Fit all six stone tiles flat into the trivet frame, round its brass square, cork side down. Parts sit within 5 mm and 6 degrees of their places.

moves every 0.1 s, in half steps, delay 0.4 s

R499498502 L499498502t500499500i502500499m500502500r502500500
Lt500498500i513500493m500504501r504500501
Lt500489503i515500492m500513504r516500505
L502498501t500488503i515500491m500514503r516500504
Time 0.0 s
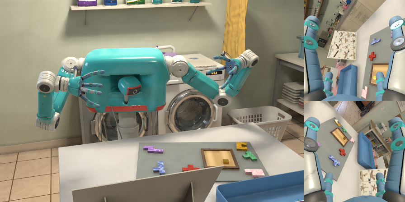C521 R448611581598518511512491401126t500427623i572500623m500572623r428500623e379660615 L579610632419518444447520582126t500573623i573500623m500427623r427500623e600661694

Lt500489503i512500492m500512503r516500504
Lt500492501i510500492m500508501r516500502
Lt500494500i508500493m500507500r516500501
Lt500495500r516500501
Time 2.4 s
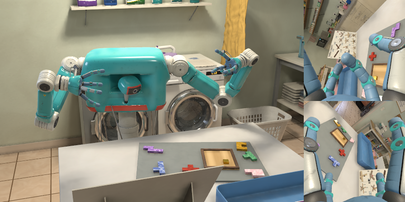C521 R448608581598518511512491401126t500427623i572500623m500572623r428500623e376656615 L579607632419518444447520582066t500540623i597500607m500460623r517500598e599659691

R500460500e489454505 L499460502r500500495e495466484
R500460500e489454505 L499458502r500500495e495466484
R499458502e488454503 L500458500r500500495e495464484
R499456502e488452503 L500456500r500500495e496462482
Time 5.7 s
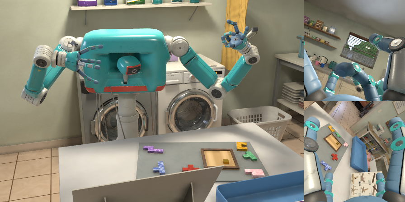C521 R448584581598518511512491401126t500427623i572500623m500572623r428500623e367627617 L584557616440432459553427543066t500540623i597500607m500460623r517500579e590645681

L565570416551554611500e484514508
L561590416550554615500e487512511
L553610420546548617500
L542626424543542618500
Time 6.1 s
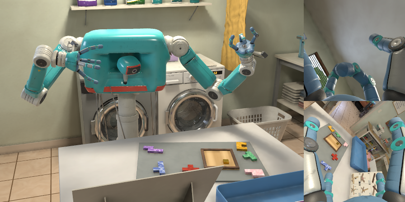C521 R447584581598518511512491401126t500427623i572500623m500572623r428500623e367627617 L599563599479420444598482488066t500540623i597500607m500460623r517500579e588648683

L530640431541536618500
L519646442539528617500e496502509
L507650456538520614500e500500510
L498648472536510610500e501498508
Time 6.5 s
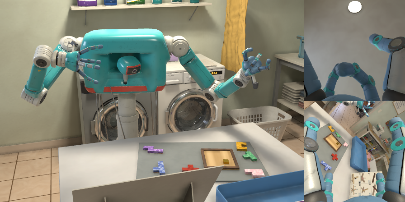C521 R447584581598518511512491401126t500427623i572500623m500572623r428500623e367627617 L611587580515443419564568464066t500540623i597500607m500460623r517500579e585650685

L492642484535504605500e504496505
L488632496535496599500e508492503
L487618508535490592500e512490501
L488602516534484583500e516490499
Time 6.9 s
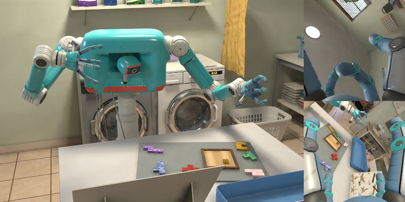C521 R447584581598518511512491401126t500427623i572500623m500572623r428500623e367627617 L613617570529483406492598481066t500540623i597500607m500460623r517500579e584651687

L489586522532480575500e518488496
L493570527532476565500e518484496
L493556530529476555500e518484496
L495544531526476549500e518484496
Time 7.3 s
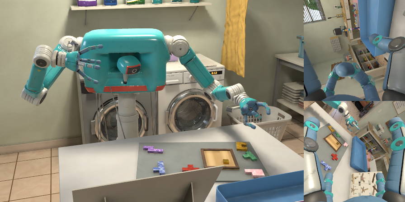C521 R447584581598518511512491401126t500427623i572500623m500572623r428500623e367627617 L610648570526535410424565503066t500540623i597500607m500460623r517500579e586649687

L497532532524476542500e516486495
L499522529521478535500e516486495
L498518526519480528500e514488495
L498512523515484523500e511488495
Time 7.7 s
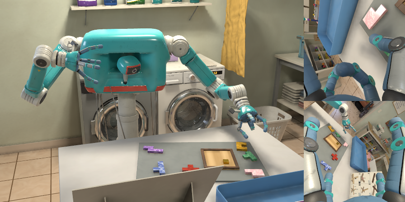C521 R447584581598518511512491401126t500427623i572500623m500572623r428500623e367627617 L608663576519563425404526498066t500540623i597500607m500460623r517500579e590646686

L497506518512488518500e507492497
L501502513509492511500e505494496
L500500507505494506500e504496498
hold
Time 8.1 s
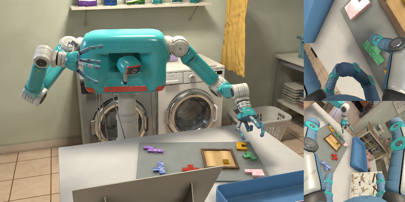C521 R448584581598518511512491401126t500427623i572500623m500572623r428500623e367627617 L608668582513577438401505485066t500540623i597500607m500460623r517500579e593643686

L499498502
hold
hold
L497534498500502500500
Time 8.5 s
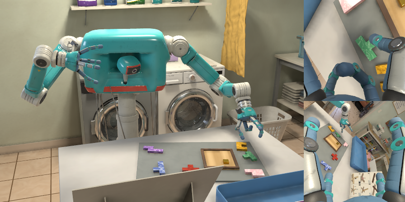C521 R447584581598518511512491401126t500427623i572500623m500572623r428500623e367627617 L608669584511581442402500481066t500540623i597500607m500460623r517500579e594642685

L492568494
L490582493500502500500
L491576491500502500500
L494556495
L498532499
L502514501
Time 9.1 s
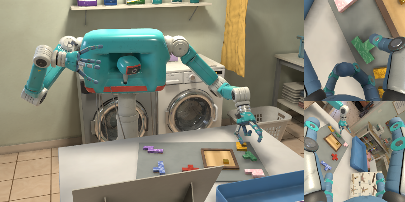C521 R447584581598518511512491401126t500427623i572500623m500572623r428500623e367627617 L607677583511581442402500482066t500540623i597500607m500460623r517500579e591645685

L499506502
hold
hold
hold
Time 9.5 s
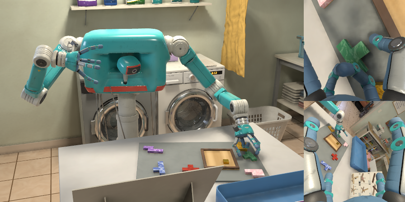C521 R447584581598518511512491401126t500427623i572500623m500572623r428500623e367627617 L606690582510581442402500482066t500540623i597500607m500460623r517500579e587649684

Lt500489500m500510501
hold
Lm500510500
Lt500496500m500506500
hold
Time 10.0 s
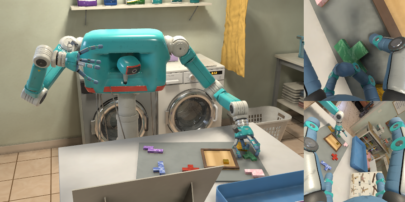C521 R447584581598518511512491401126t500427623i572500623m500572623r428500623e367627617 L605690582510581442402500482066t500539623i597500607m500460623r517500579e586649684

Lm500503500
Lm500505499
Lt500499499m500506498
Lt500498499m500507498
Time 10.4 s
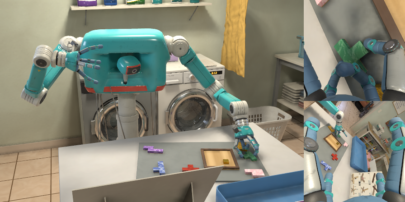C521 R447584581598518511512491401126t500427623i572500623m500572623r428500623e367627617 L605690582510581442402500482045t500529623i597500607m500470624r517500579e587649684

Lt500497499m500507497
Lt500495499
Lt500494499
L502496501t500493499
L502486501
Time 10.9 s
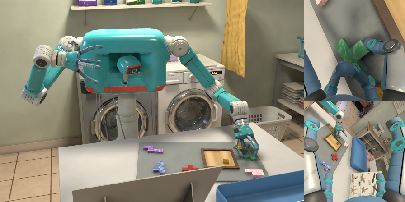C521 R448584581598518511512491401126t500427623i572500623m500572623r428500623e367627617 L605690582510581442402500482044t500529623i597500607m500472623r517500579e587649684

L499472502
L488458503500494500500
L478452506500484500500
L467456508498468499500
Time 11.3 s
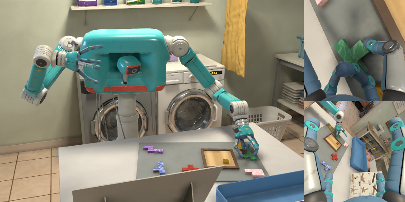C521 R448584581598518511512491401126t500427623i572500623m500572623r428500623e367627617 L605690582510581442402500482043t500528624i597500607m500472623r517500579e587649684

L460468508500454497500
L457476508500448497500
L459482510498448499500e450530474
L461486509498448499500
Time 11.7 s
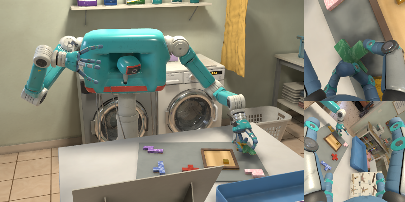C521 R448584581598518511512491401126t500427623i572500623m500572623r428500623e367627617 L602681583517581444405500470043t500528624i597500607m500471623r517500579e585650684

L463490507498448499500
L463492507498448499500
L463494507500448497500
L464496509500448497500
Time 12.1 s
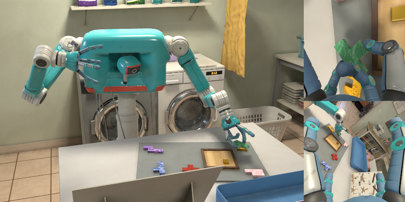C521 R448584581598518511512491401126t500427623i572500623m500572623r428500623e367627617 L593677585538580454423500436043t500528624i597500607m500471623r517500579e574657678

L464498509500450497500e424512455
L463502507500450497500e405510454
L465504507500450497500e402504454
L471510506500458500500e417498465
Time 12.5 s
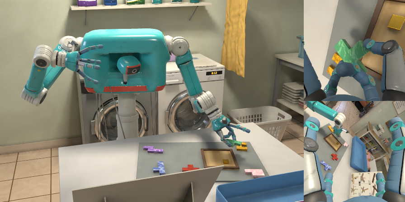C521 R447584581598518511512491401126t500427623i572500623m500572623r428500623e367627617 L586676587554580472454500411043t500528624i597500607m500471623r517500579e561661669

L479516505500470500500e438496477
L490518503501484498500e460498491
L498516503e476500500
Le488502503
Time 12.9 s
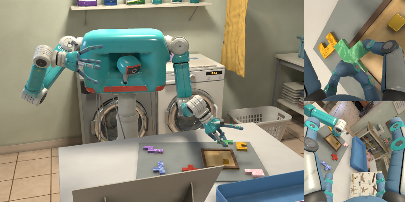C521 R447584581598518511512491401126t500427623i572500623m500572623r428500623e367627617 L579678589560579492488500401043t500528624i597500607m500471623r517500579e541662660

hold
L500498500
hold
hold
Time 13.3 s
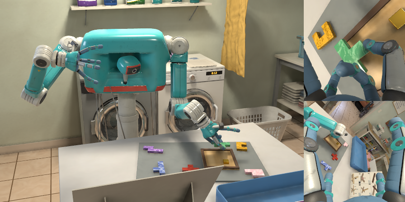C521 R447584581598518511512491401126t500427623i572500623m500572623r428500623e367627617 L578681589561579497495500400043t500528624i597500607m500471623r517500579e535662659

hold
L501512498498500503500e489500502
L502524497e477498501
L502522497498500503500e482498502
L500512500e493500500
L500506500503500500500e494500495
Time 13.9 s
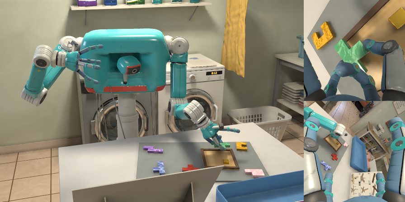C521 R447584581598518511512491401126t500427623i572500623m500572623r428500623e367627617 L578682589561579497495500400043t500528624i597500607m500471623r517500579e534662659

L500504503508500499500e490496490
L500502500513500499500
L500502500513500499500e492492480
L502500501507500500500
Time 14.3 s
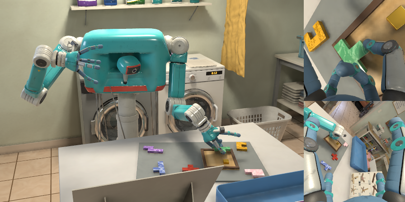C521 R447585581598518511512491401126t500427623i572500623m500572623r428500623e367627617 L578686588559580496495499400043t500528624i597500607m500471623r517500579e531662658

hold
hold
L500496500
hold
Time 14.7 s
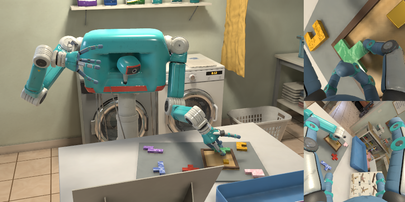C521 R448585581598518511512491401126t500427623i572500623m500572623r428500623e367627617 L578688588560580503495508400043t500528624i597500607m500471623r517500579e530660655

hold
hold
hold
L499494502
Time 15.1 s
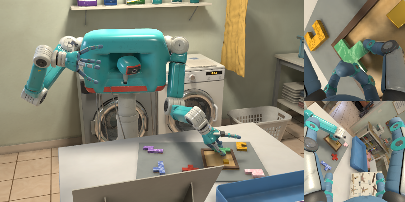C521 R448584581598518511512491401126t500427623i572500623m500572623r428500623e367627617 L578688588560580503495508400043t500528624i597500607m500471623r517500579e530660655

L499490502
L500486500
L500484500
hold
L499498502
hold
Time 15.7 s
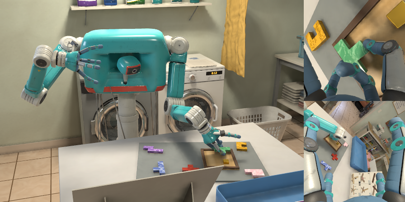C521 R447584581598518511512491401126t500427623i572500623m500572623r428500623e367627617 L578686588560580503495508400043t500528624i597500607m500471623r517500579e529660655

hold
hold
L500496503492500501500
L502496504482500502500
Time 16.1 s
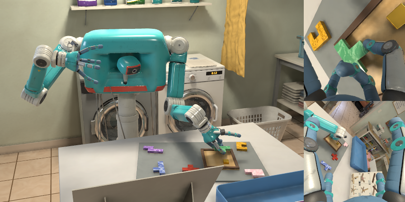C521 R447584581598518511512491401126t500427623i572500623m500572623r428500623e367627617 L578686588560580503495508400043t500528624i597500607m500471623r517500579e529660655

L502498504486500502500
L500500503
hold
hold
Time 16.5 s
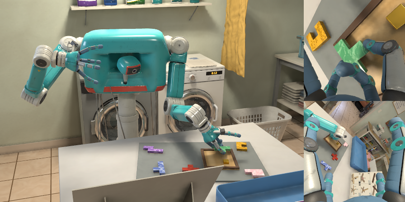C521 R447584581598518511512491401126t500427623i572500623m500572623r428500623e367627617 L578686588559581498495501400043t500528624i597500607m500471623r517500579e529661657

hold
L500498503498500499500
L502502501
L502504501500502500500
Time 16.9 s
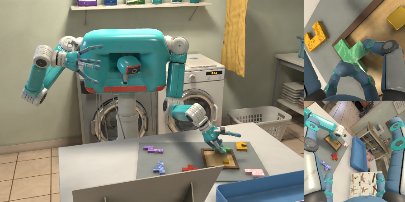C521 R447584581598518511512491401126t500427623i572500623m500572623r428500623e367627617 L578686588558581496495499400043t500528624i597500607m500471623r517500579e528661658

L500504500504502501500
L500504500512500501500
L500502500516500499500
hold
L499496502503500500500
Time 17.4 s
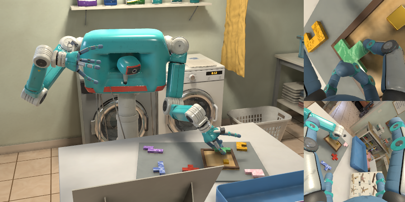C521 R447584581598518511512491401126t500427623i572500623m500572623r428500623e367627617 L579687588559581496494499400043t500528624i597500607m500471623r517500579e529661658

L500496503
hold
hold
hold
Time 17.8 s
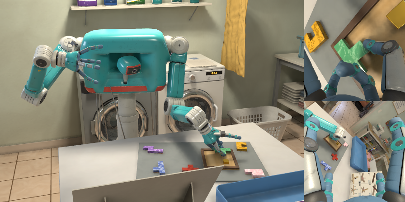C521 R448584581598518511512491401126t500427623i572500623m500572623r428500623e367627617 L579688588559581502494507400043t500528624i597500607m500471623r517500579e529660655

Lt500509500m500493500
Lt500516499m500490500
Lt500516499
Lt500507499m500493500
Lt500498500m500499500
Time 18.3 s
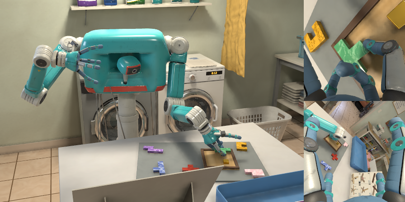C521 R447584581598518511512491401126t500427623i572500623m500572623r428500623e367627617 L579688588559581502494507400043t500528624i597500607m500471623r517500579e529660655

Lt500494500
hold
Lt500497500
hold
